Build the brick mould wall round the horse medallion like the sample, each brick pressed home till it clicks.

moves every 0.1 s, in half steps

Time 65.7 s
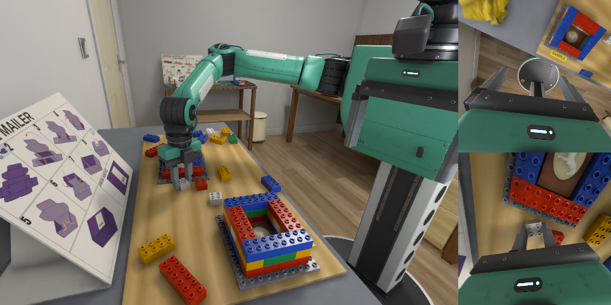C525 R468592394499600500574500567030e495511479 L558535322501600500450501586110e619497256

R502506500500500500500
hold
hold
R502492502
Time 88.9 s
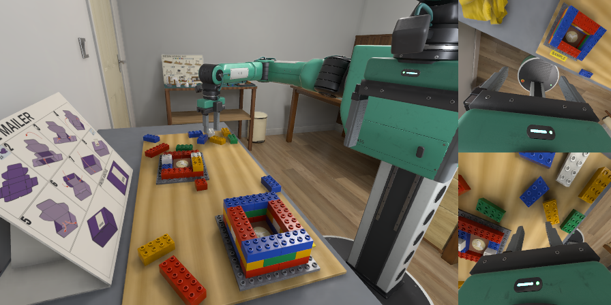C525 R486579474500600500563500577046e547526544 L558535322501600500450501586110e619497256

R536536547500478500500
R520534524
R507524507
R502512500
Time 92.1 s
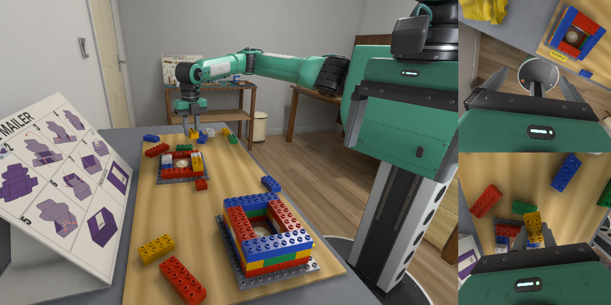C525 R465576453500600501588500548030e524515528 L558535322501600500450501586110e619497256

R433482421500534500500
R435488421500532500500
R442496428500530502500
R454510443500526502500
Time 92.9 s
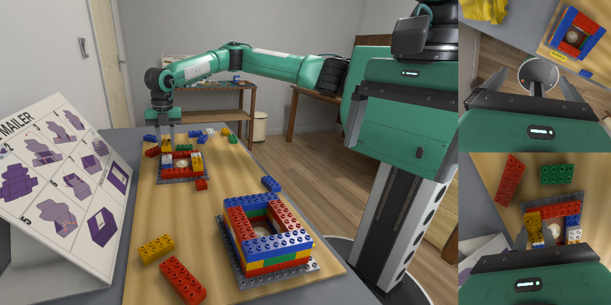C525 R448580434500600500598500520030e506509505 L558535322501600500450501586110e619497256

hold
hold
hold
R502508498
R502520498
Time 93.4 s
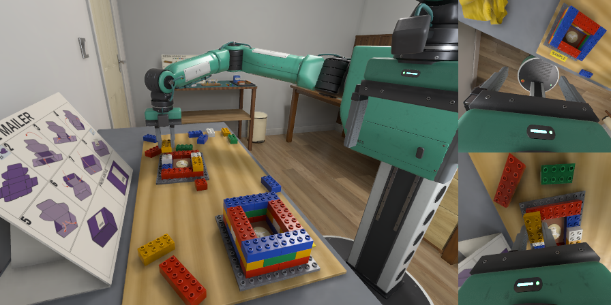C525 R448580433500600500598500520030e506510505 L558535322501600500450501586110e619497256

R503524496
R503520496
R505516497
R504514499e496496491
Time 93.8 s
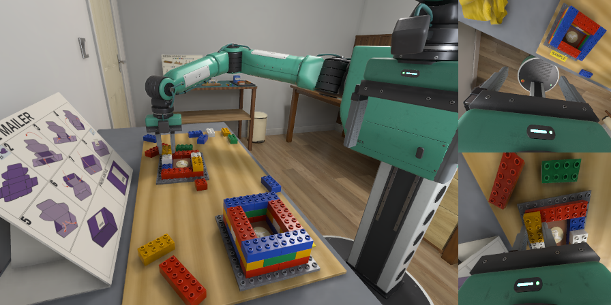C525 R448585433500600500598500520030e505511504 L558535322501600500450501586110e619497256

Re496494491
R502504500
hold
hold
R502520500
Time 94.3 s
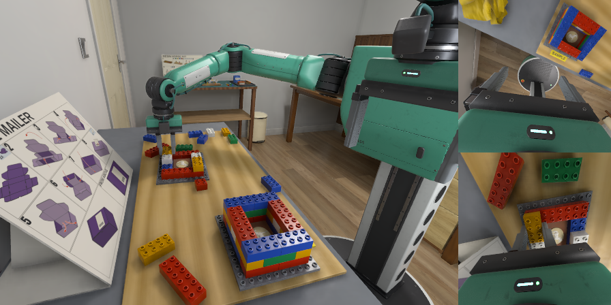C525 R448586433500600500598500520030e505510503 L558535322501600500450501586110e619497256

R502532500
R502538500
R502540500
hold
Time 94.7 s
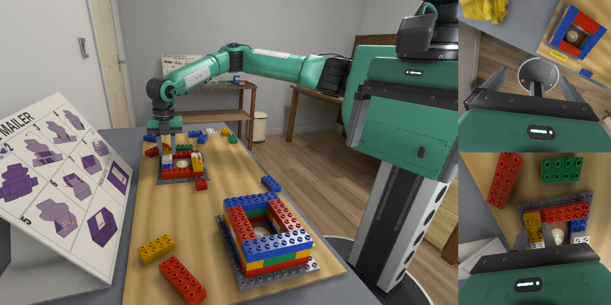C525 R448587433499600500598501520030e505511503 L559535322501600500450501586110e619497256

R502538502
R502522502
R502506502
R502502502
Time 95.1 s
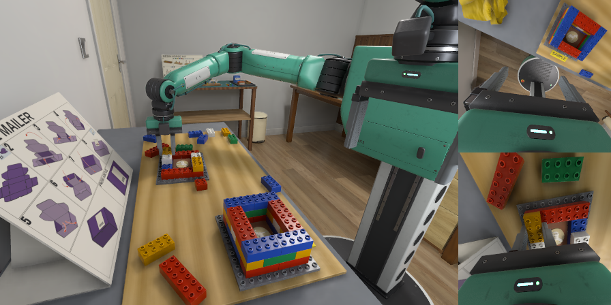C525 R448587433500600500598500520030e505511503 L558536322501600500450501586110e619497256

hold
hold
hold
R504500501500500500516
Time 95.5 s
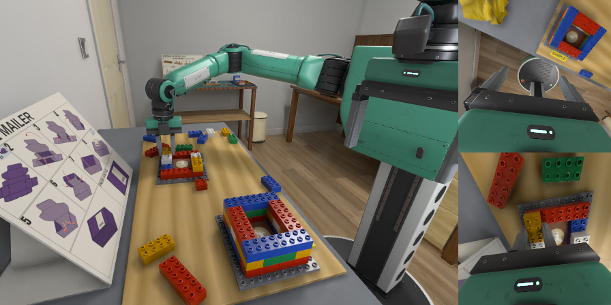C525 R448587433500600501598500520032e505511503 L558535322501600500450501586110e619497256

hold
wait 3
R502498500
hold
hold
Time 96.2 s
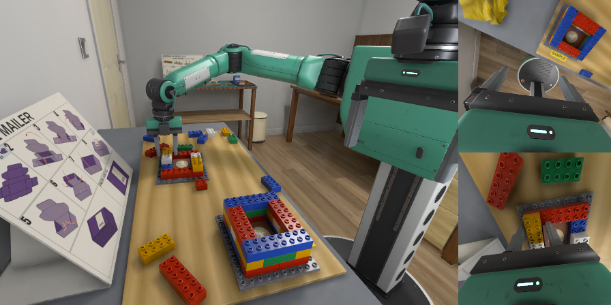C525 R448587433500600500598500520046e505511504 L558535322501600500450501586110e619497256

hold
R504482499
R506466503
R516446521
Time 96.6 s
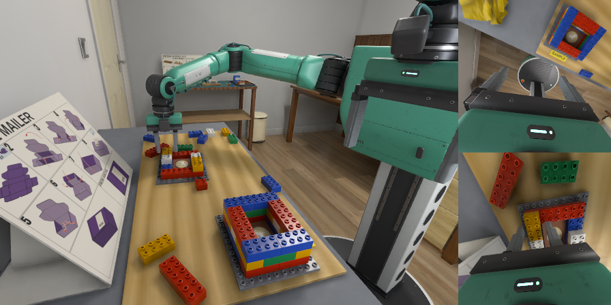C525 R449583434500600500598500520046e506510504 L558535322501600500450501586110e619497256

R531440542
R549454568
R558478582
R561494588
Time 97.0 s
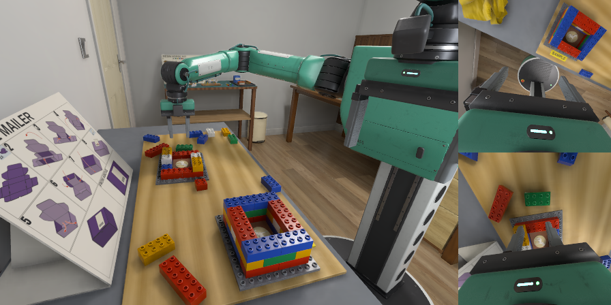C525 R459575448499600500598500520046e515511518 L558535322501600500450501586110e619497256

R559500586
R561502588
R563502591
R561502588502498500500
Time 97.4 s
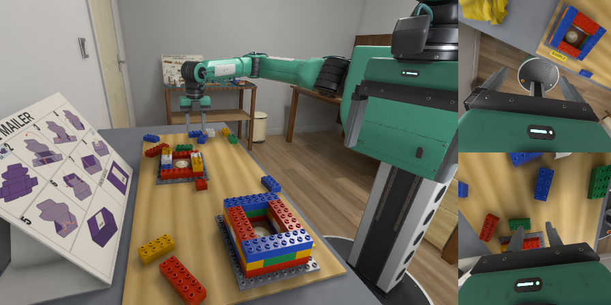C525 R471576467500600500598500520046e532519534 L558535322501600500450501586110e619497256

R561502587
R563504589
R563502589500500498500e594552544
R561502588
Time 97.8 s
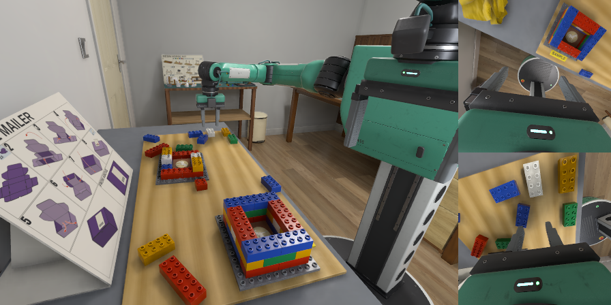C525 R483577483500600500598500521046e551529545 L558535322501600500450501586110e619497256

R559504586
R559510586
R557512580e589538516
R543524563502498500500e570534509
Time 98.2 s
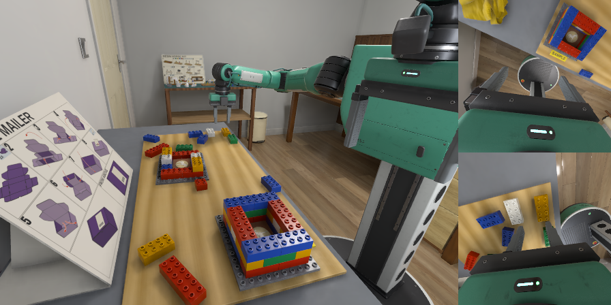C525 R496580503500600500598500521046e572539551 L558535322501600500450501586110e619497256

R531534542
R516532521
R507522507
R502512500
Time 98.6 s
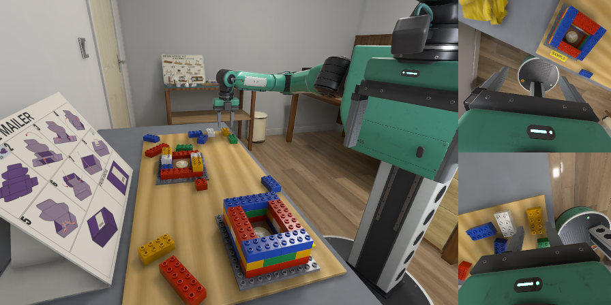C525 R499586507500600501597500522046e579541551 L558535322501600500450501586110e619497256

R502502498
hold
hold
R506506503500502500500
R507516507
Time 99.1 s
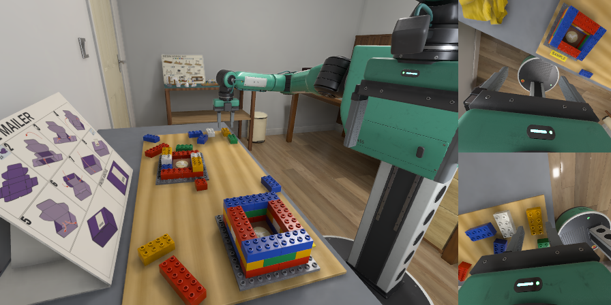C525 R499587507500600501598500522046e580541551 L558535322501600500450501586110e619497256

R507522505498502500500
R504524501e502506498
R502522500
R502516500500500500460
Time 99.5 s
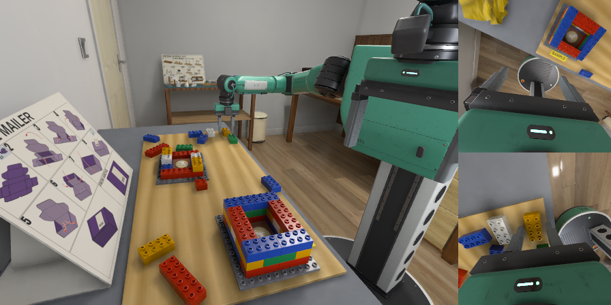C525 R499592508500600500598500521046e581542551 L558535322501600500450501586110e619497256

R502508500500500500460
R502504498500500500460
R502500498500500500490
R502500500500500500490
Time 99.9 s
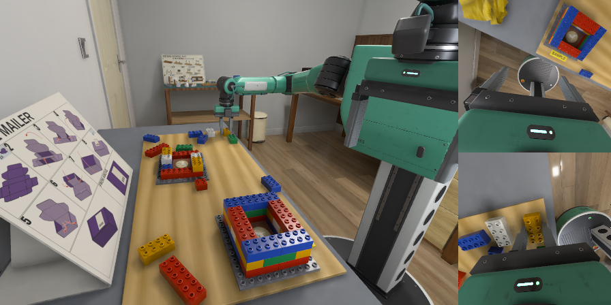C525 R499594508501600500598499521030e581542551 L558535322501600500450501586110e619497256

R502500500500500502490
hold
hold
hold
R502484498
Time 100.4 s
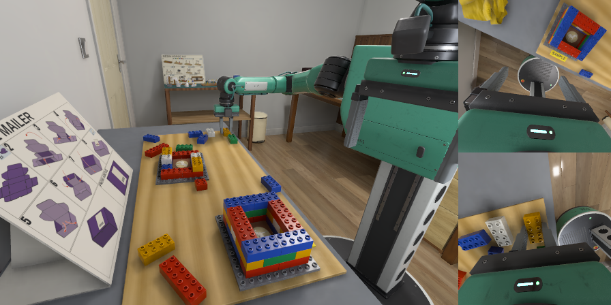C525 R499594508500600500598500521030e582542551 L558535322501600500450501586110e619497256

R499464492e490496500
R492442466e460492495
R481432438e432484492
R469444413e409470487
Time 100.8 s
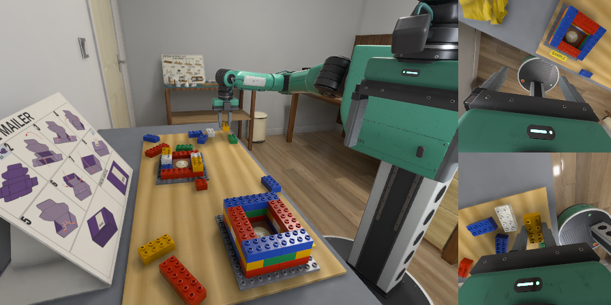C525 R497583502500600500598500521030e575540551 L558535322501600500450501586110e619497256

R464464398e396460481
R461478389e389448473
R461482389500500500500e388446465
R461484389
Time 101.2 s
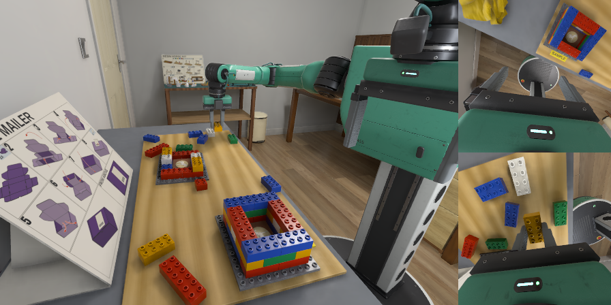C525 R489578480500600501598499521030e553530546 L558535322501600500450501586110e619497256

R459482389
R461484391
R463484392
R461486389
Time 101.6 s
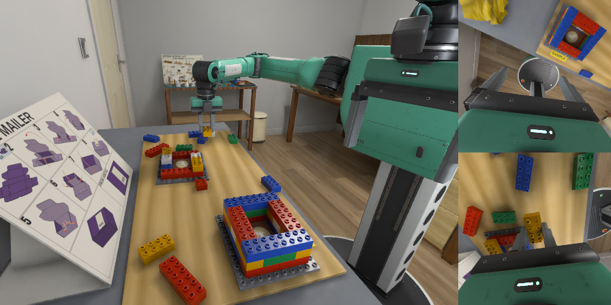C525 R480575456500600501598499521030e531518533 L558535322501600500450501586110e619497256

R465494394498500500500e415446419
R468508409e429458424
R477520435
R488528465
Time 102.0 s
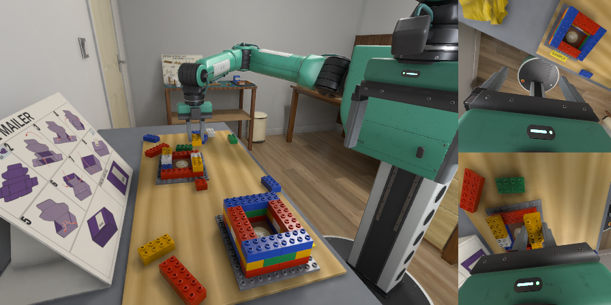C525 R472577437501600501598499521030e516510518 L558535322501600500450501586110e619497256

R498524489
R502512500
hold
R502498500
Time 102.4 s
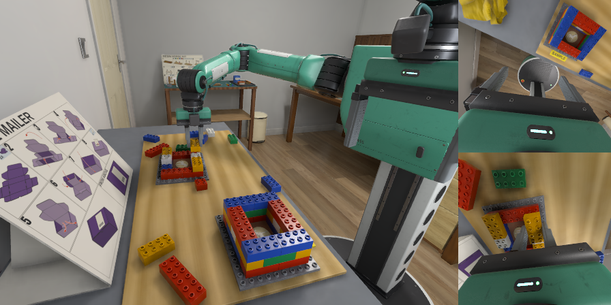C525 R472580436500600500598500521030e515510517 L558535322501600500450501586110e619497256

hold
hold
hold
R501488506
R500480512500502500500
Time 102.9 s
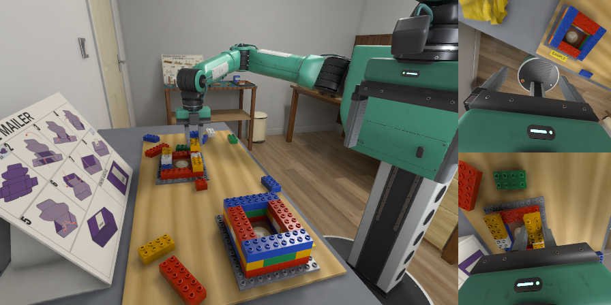C525 R472579437501600500598499521030e515510518 L558535322501600500450501586110e619497256

R500492510
R501510504
hold
hold
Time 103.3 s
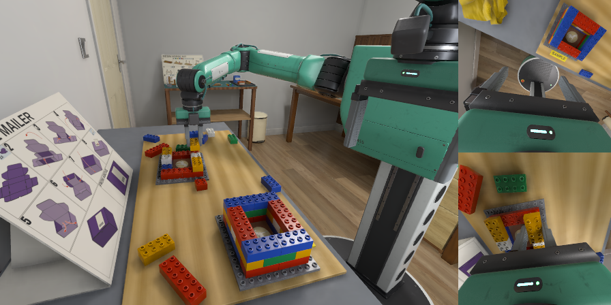C525 R471580438501600500598499520030e516511518 L558535322501600500450501586110e619497256

R502498500
hold
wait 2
R504510499
R505520497
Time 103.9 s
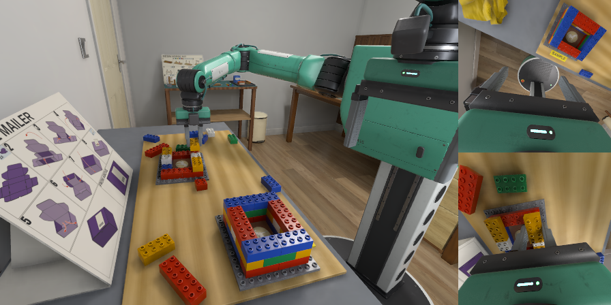C525 R471581438501600500598499520030e516511518 L558535322501600500450501586110e619497256

R505522497
R503518496
R503518496
R502514498
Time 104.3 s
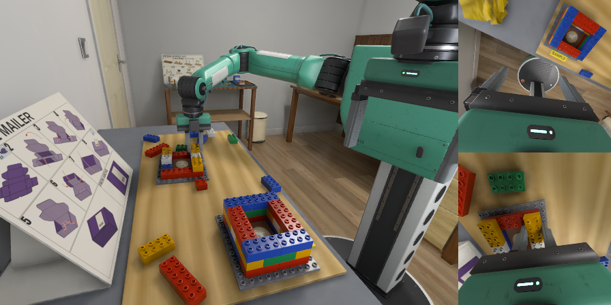C525 R472586437501600500598499520030e515512518 L558535322501600500450501586110e619497256

R502508498
hold
hold
R502520500
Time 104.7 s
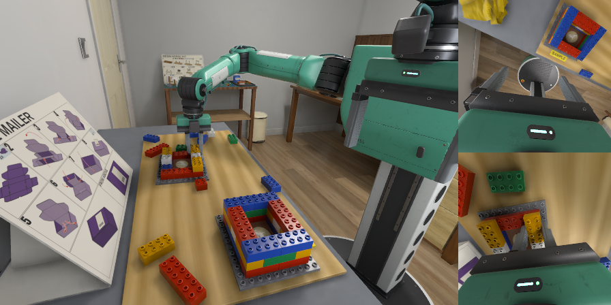C525 R472586437500600500598500520030e515512517 L558535322501600500450501586110e619497256

R502534500
R502536500
R502540500500500500500
R502542500
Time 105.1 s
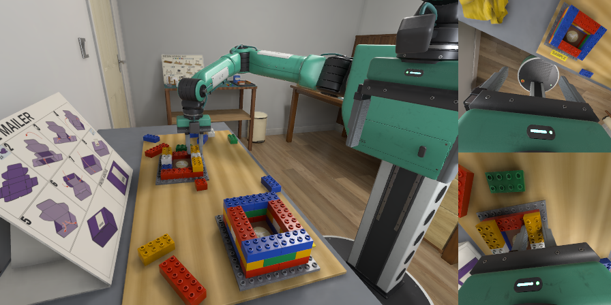C525 R472587437500600500598500520030e514512517 L558535322501600500450501586110e619497256

R502540500
R502524500
R504506503
R504502501
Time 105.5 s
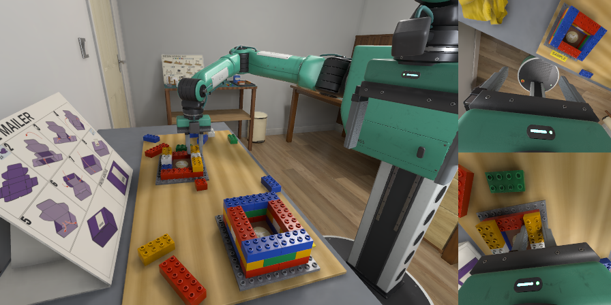C525 R471587437500600500598500520030e514513517 L558536322501600500450501586110e619497256

hold
R504502501
hold
R504502501500500500516
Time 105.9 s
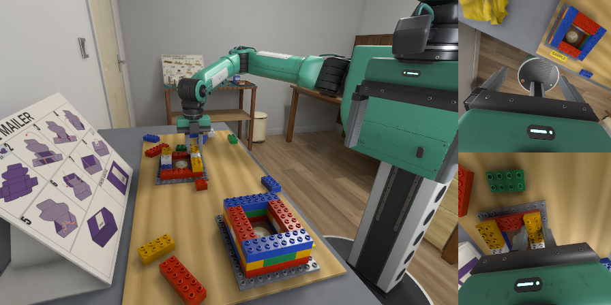C525 R471587437500600500598500520032e514513517 L558535322501600500450501586110e619497256

hold
hold
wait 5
R502500500
Re497492495
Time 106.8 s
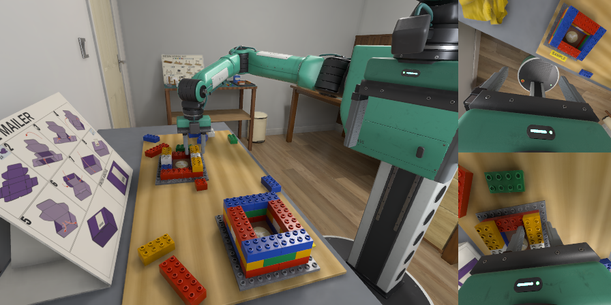C525 R472587437500600500598500520046e515513518 L558535322501600500450501586110e619497256

hold
hold
hold
R502484500
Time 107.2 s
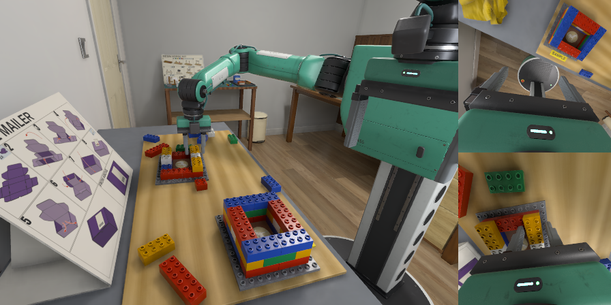C525 R472587437500600500598500520046e515512517 L558535322501600500450501586110e619497256

R501468496500502500500
R501448474500510500500
R500440445500520500500
R497452416500528500500
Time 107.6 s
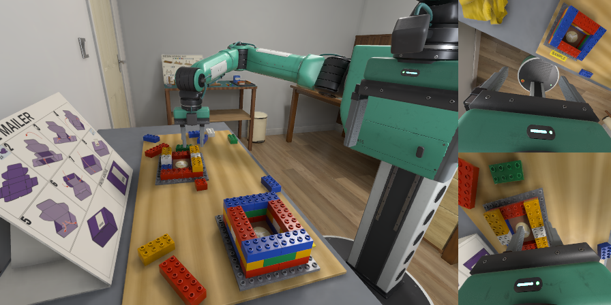C525 R471577430500600500600500510046e512509514 L558535322501600500450501586110e619497256

R496476400502530500500e448470415
R496494391502532500500e448470405
R498500390500532500500e453476402
R498502392500530502500e458484399
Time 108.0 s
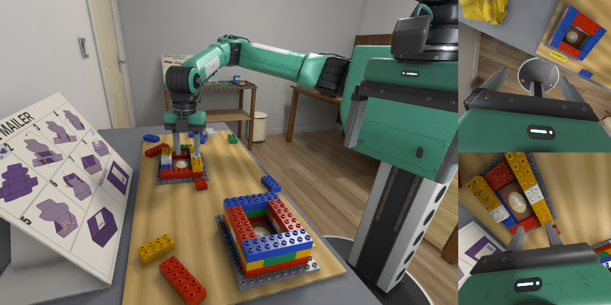C525 R470576410500600501599500489046e502503495 L558535322501600500450501586110e619497256

R498502392500530502500e462488395
R496502391500532500500e469492395
R496502391498532500500e475494394
R497502394498530502500
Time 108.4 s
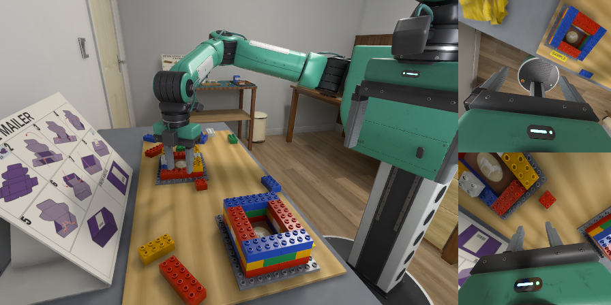C525 R468577388501600501594500467046e495501474 L558535322501600500450501586110e619497256

R496500391500530502500
R497502394500530502500
R497504394500530502500
R495502393500530502500
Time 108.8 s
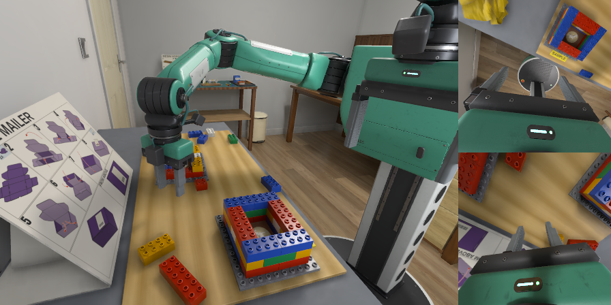C525 R467577362500600501583501445046e493502451 L558535322501600500450501586110e619497256

R495502395500530500500
R495506395498530500500
R496514402498530502500
R496526422500526502500
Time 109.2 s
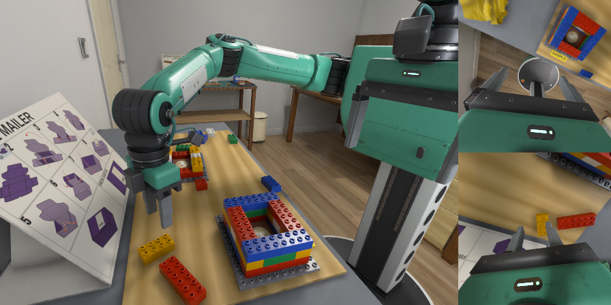C525 R466579342500600501571500430046e496506428 L558535322501600500450501586110e619497256

R498534447500520502500
R498532475
R501524494
R500512502
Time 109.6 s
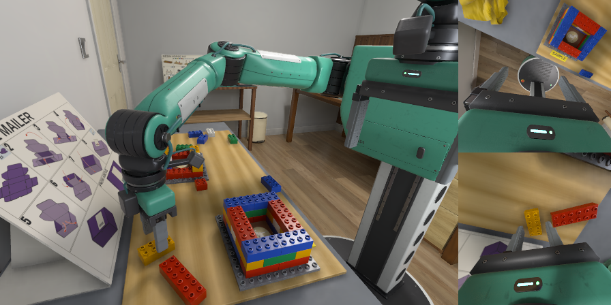C525 R465586335500600501564501424046e498510420 L558535322501600500450501586110e619497256

hold
R502498502
hold
R501500504
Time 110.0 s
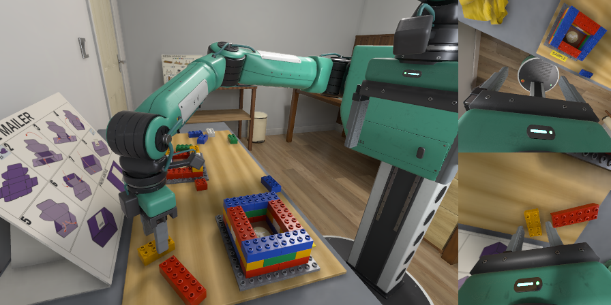C525 R465586335499600501565501424046e498511420 L558535322501600500450501586110e619497256

R501516504
R501532504
R502532502
R502522500498500500460
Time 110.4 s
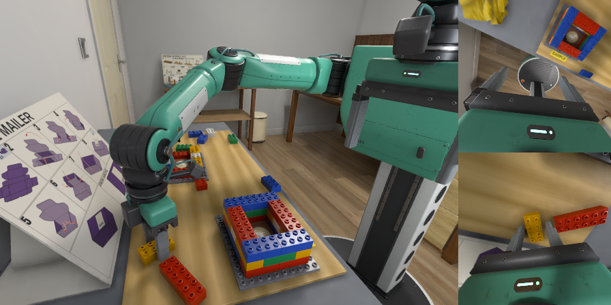C525 R465592335499600501565501424046e498514419 L558535322501600500450501586110e619497256

R502510502500500500460
R502504502500500500462
hold
hold
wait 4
